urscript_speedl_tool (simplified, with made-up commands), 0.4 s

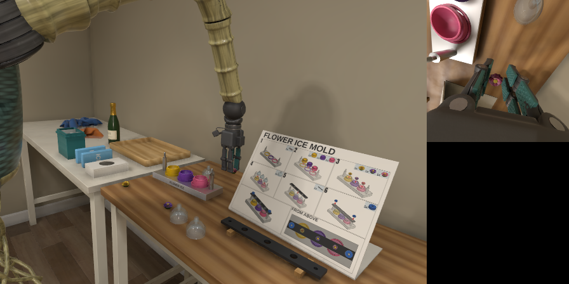R 89 355 1031, 1 100 2, 65 -2 76, 30. Base. Camera 451, 1 25 97, 100 -6 0

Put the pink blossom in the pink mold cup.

speedl(in_tool([0.112, -0.162, -0.048, 0.00, 0.00, 0.00]), a=5)
rq_move(188)
set_base([0.000, 0.000, 0.000])
